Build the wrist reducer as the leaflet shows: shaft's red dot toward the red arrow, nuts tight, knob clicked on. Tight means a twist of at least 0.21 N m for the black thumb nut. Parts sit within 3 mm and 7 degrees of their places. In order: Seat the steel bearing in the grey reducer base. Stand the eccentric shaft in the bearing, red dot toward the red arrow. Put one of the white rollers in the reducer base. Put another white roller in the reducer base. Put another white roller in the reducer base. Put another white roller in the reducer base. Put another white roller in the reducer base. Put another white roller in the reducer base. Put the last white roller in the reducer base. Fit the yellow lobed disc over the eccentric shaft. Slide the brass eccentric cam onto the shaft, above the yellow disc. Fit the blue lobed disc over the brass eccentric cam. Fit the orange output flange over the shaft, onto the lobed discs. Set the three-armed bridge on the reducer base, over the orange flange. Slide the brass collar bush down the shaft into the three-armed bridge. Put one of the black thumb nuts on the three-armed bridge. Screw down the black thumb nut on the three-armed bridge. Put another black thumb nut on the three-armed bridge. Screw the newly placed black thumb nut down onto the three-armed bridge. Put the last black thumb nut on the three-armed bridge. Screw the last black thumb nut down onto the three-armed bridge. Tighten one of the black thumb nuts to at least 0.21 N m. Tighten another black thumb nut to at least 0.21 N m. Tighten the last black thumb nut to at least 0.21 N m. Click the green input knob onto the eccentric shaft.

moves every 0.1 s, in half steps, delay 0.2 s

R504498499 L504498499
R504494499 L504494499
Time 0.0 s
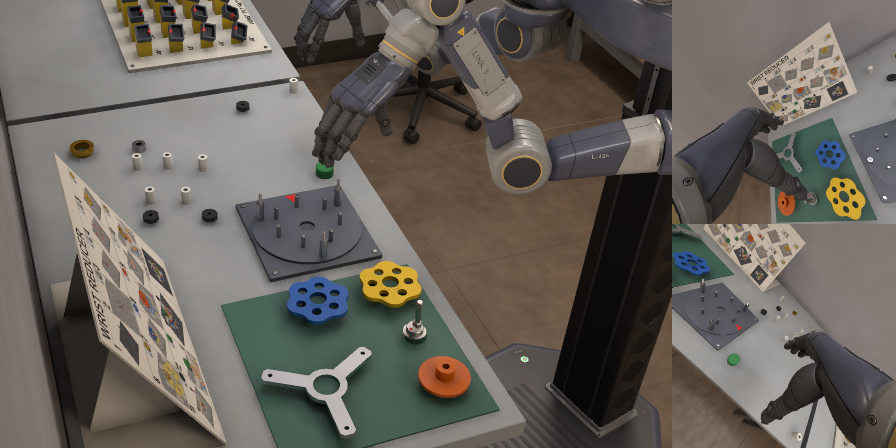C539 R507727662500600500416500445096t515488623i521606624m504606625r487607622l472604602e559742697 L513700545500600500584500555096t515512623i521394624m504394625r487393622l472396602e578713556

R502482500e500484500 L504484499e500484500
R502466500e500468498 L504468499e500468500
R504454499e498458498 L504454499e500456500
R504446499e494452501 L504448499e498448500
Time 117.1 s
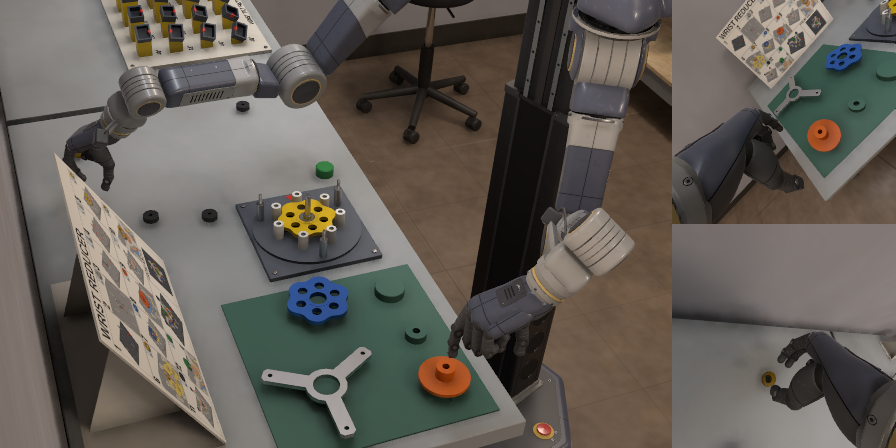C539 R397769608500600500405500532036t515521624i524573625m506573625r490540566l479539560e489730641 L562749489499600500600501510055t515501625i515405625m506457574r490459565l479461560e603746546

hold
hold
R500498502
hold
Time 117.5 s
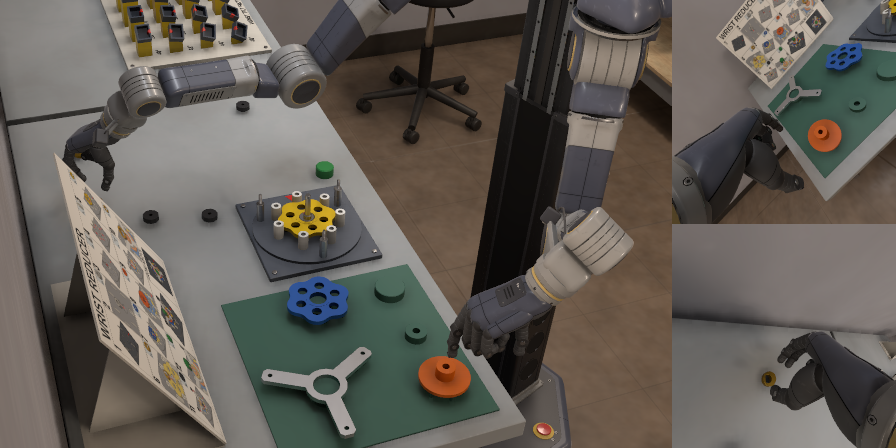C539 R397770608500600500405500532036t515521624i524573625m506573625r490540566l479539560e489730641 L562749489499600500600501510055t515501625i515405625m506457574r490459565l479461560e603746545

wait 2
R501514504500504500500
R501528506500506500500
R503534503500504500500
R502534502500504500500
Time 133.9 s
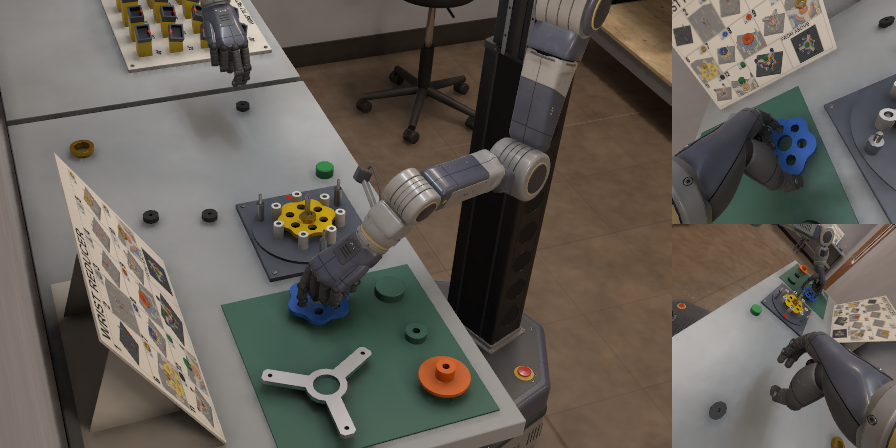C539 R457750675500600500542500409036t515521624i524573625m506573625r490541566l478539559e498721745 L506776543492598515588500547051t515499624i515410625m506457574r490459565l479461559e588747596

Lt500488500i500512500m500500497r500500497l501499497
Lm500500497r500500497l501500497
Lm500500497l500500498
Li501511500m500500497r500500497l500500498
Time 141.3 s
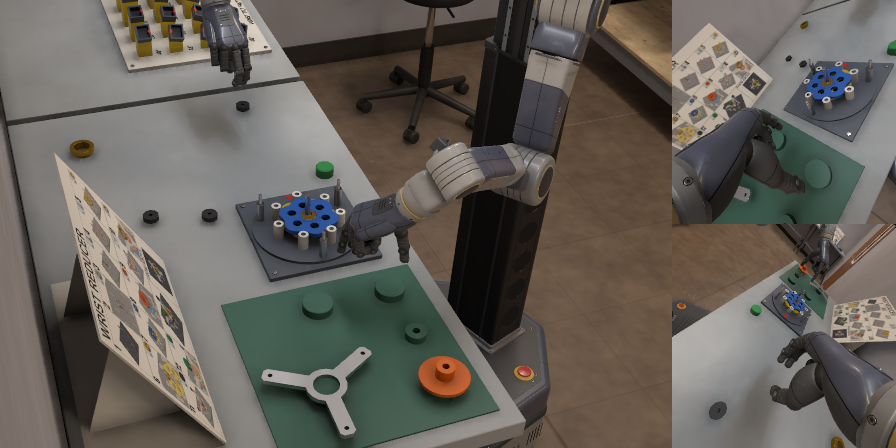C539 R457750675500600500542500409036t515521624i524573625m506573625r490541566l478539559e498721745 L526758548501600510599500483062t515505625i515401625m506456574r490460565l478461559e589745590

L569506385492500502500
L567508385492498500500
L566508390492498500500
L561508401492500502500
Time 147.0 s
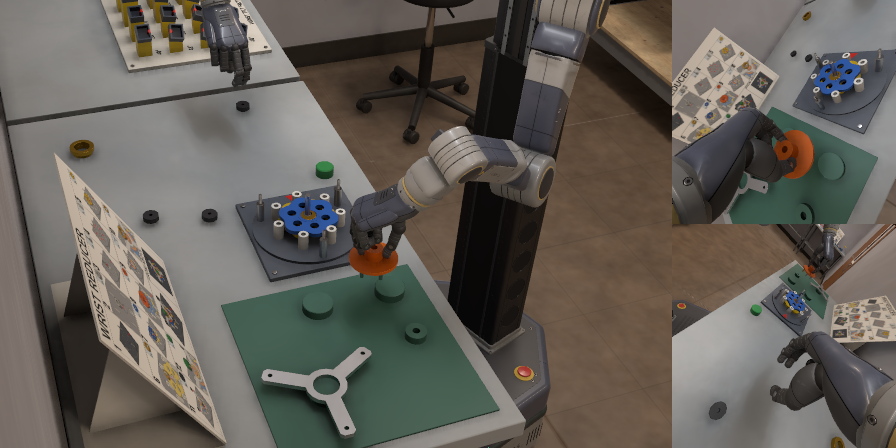C539 R457750675500600500542500409036t515521624i524573625m506573625r490541566l478539559e498721745 L522753550501600499599499483013t515472624i515434625m506455563r490458556l478459551e589744588

L434482612
L434482610
L437484606
L451498584
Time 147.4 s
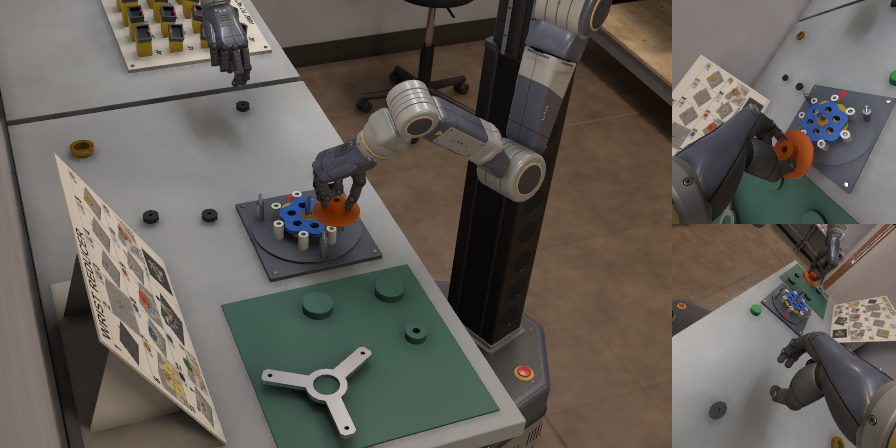C539 R457750675500600500542500409036t515521624i524573625m506573625r490541566l478539559e498721745 L507749575501600500599499483013t515472624i515434626m506455563r490457556l478459551e585745594

L466514559
L482530532
L497536513
L503524503
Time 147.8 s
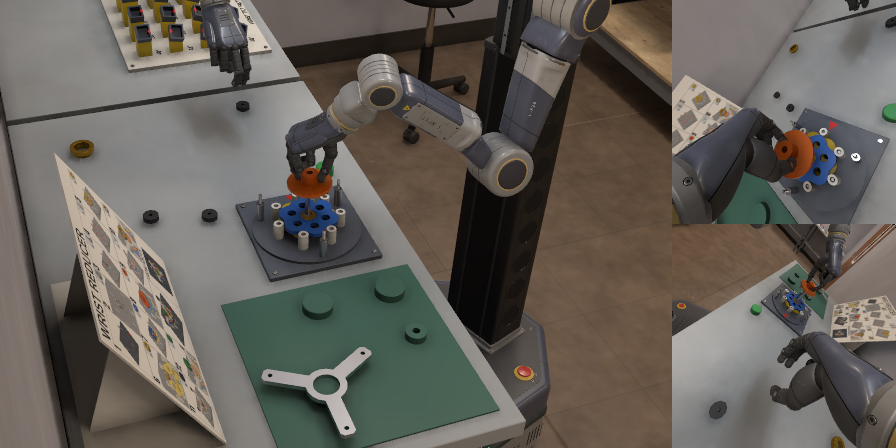C539 R457750675500600500542500409036t515521624i524573625m506573625r490541566l478539559e498721745 L496750592501600500599499483013t515472624i515434626m506455563r490457556l478459551e581745597

L502506500500500500500
hold
hold
hold
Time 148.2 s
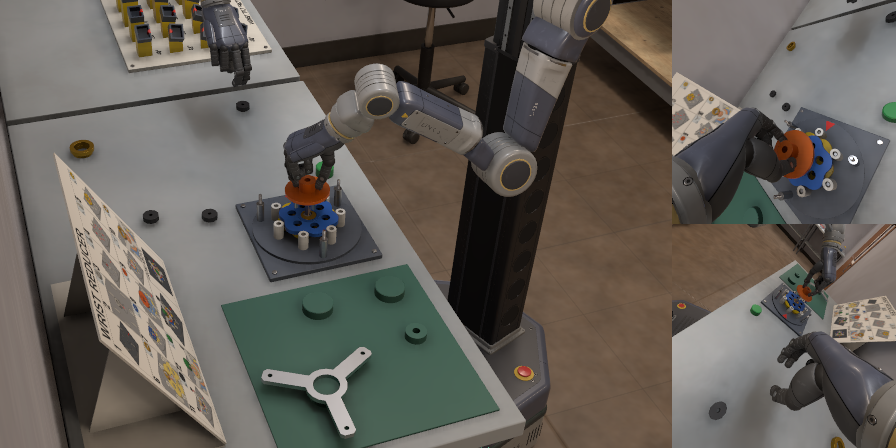C539 R457750675500600500542500409036t515521624i524573625m506573625r490541566l478539559e498721745 L496754593501600500599499483013t515472624i515434626m506455563r490457556l478459551e583746599

L504498499
L506498499
L505498497
hold
L504498499
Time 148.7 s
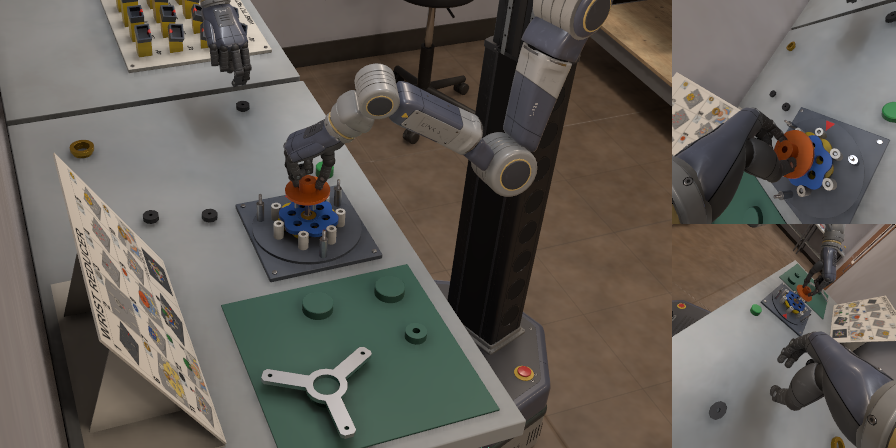C539 R457750675500600500542500409036t515521624i524573625m506573625r490541566l478539559e498721745 L496754593501600500599499483013t515472624i515434626m506455563r490457556l478459551e583746599

hold
hold
L504500501500500502500
L504504501501500504500
L504506501501500504500
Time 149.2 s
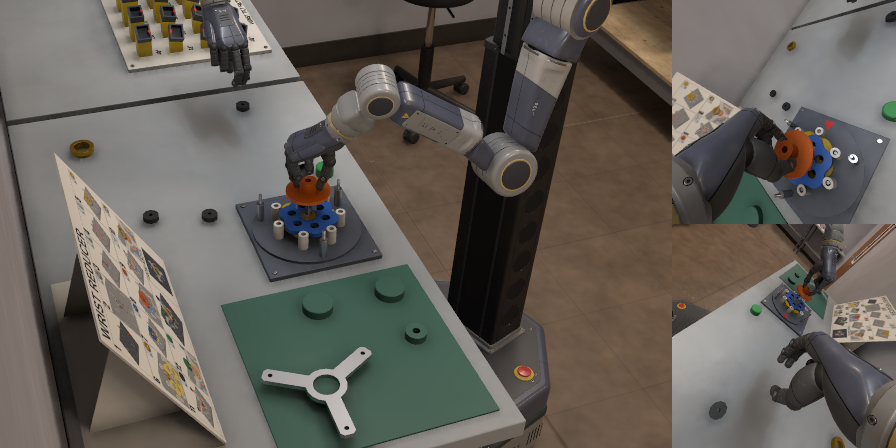C539 R457750675500600500542500409036t515521624i524573625m506573625r490541566l478539559e498721745 L496754592501600500599499483013t515472624i515434626m506455563r490457556l478459551e583746599

L504506501
L502508500
L502510500
L502510502
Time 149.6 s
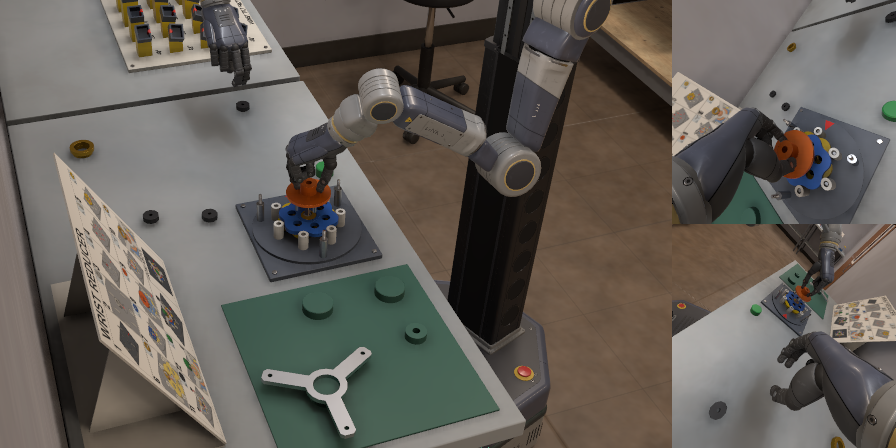C539 R457750675500600500542500409036t515521624i524573625m506573625r490541566l478539559e498721745 L497756593499600501599501483013t515472624i515434626m506455563r490457556l478459551e585747600

L504508501
L504508499
L502508500
L502508500
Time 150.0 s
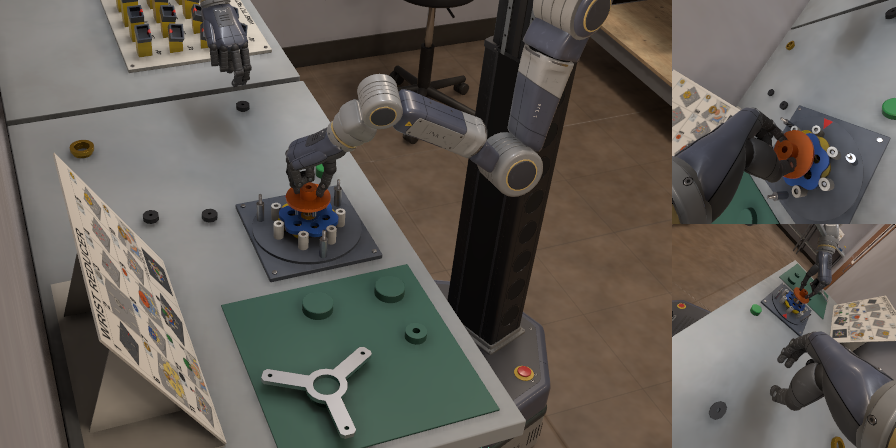C539 R457750675500600500542500409036t515521624i524573625m506573625r490541566l478539559e498721745 L497759593499600501599501483013t515472624i515434626m506455563r490457556l478459551e586748601

L504508501
L504508499
L502508500
L502510500
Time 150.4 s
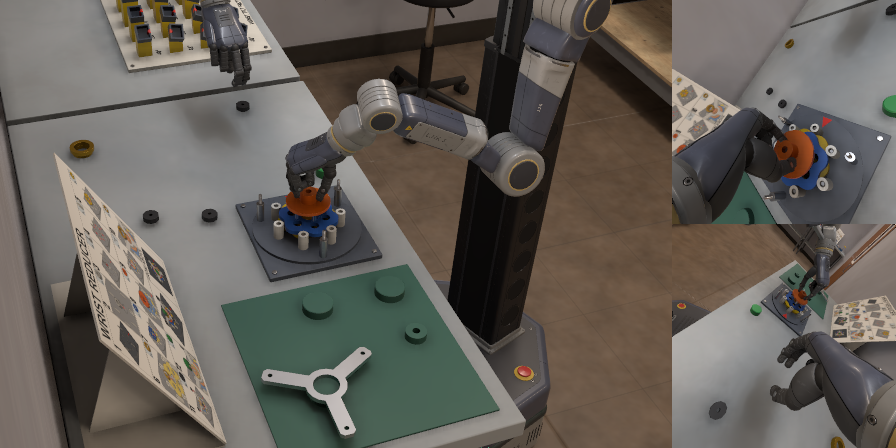C539 R457750675500600500542500409036t515521624i524573625m506573625r490541566l478539559e498721745 L497761593499600501599501483013t515472624i515434626m506455563r490457556l478459551e587748602

L504510501
L504508501
L502508500
L502508500
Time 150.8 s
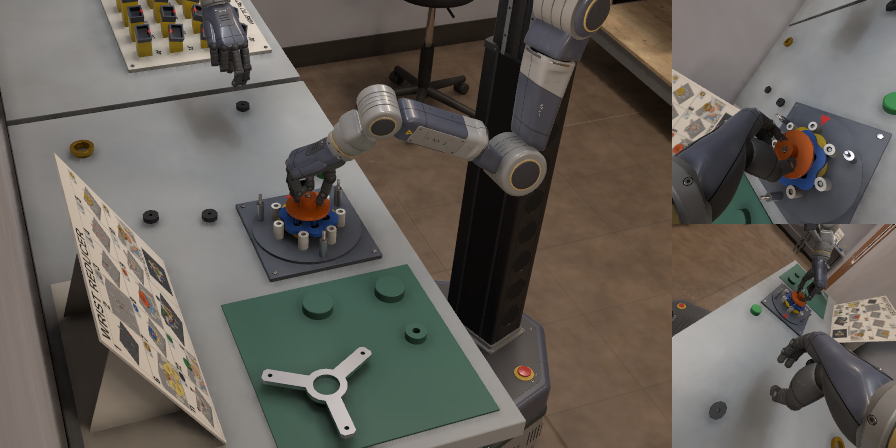C539 R457750675500600500542500409036t515521624i524573625m506573625r490541566l478539559e498721745 L497763593499600501599501483013t515472624i515434626m506455563r490457556l478459551e588748603

L504508499
L504508501
L502508500
L502506500
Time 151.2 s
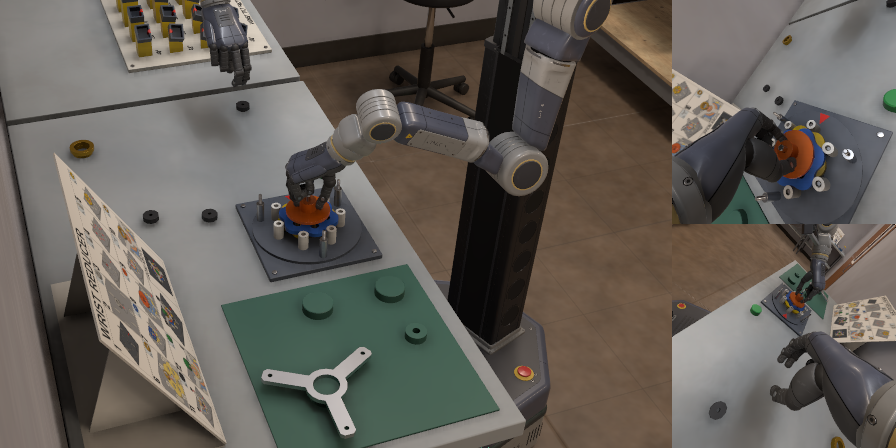C539 R457750675500600500542500409036t515521624i524573625m506573625r490541566l478539559e498721745 L497766593499600501599501483013t515472624i515434626m506455563r490457556l478459551e589749603

hold
L504500499
hold
Lt499488497i502514496
Lt499493498i501508498
